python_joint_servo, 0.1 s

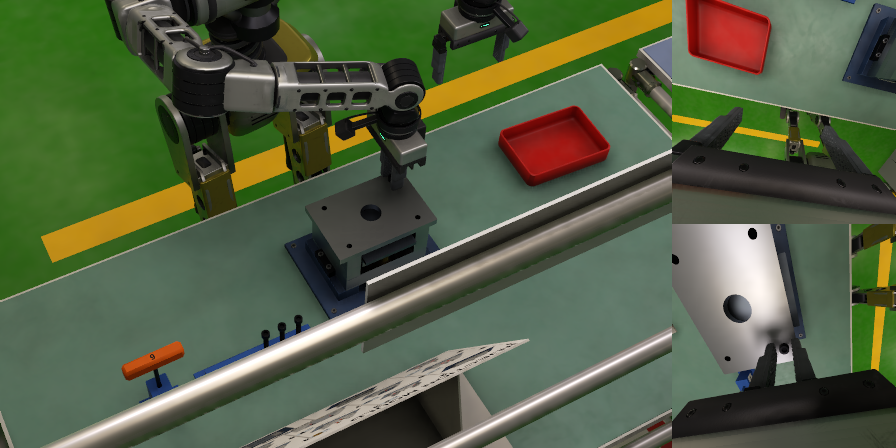R joints 109 10 -106 82 -70 80 165, 456 5 1068, 0 0 -100, -99 12 0, 22. L joints 125 56 -108 117 -68 91 -128, 370 221 1134, 0 0 -100, -11 -99 0, 110. Torso joints 476. Base. Camera 1295 -699 2374, -49 35 -80, 56 83 2
right.servo_j([1.894, 0.166, -1.852, 1.435, -1.220, 1.402, 2.882])
right.gripper.move(0.022)
left.servo_j([2.178, 0.973, -1.890, 2.047, -1.189, 1.590, -2.231])
left.gripper.move(0.110)
torso.move(0.476)
base.move(0.000, 0.000, 0.000)

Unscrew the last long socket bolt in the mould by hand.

right.servo_j([1.889, 0.168, -1.845, 1.435, -1.227, 1.407, 2.814])
right.gripper.move(0.000)
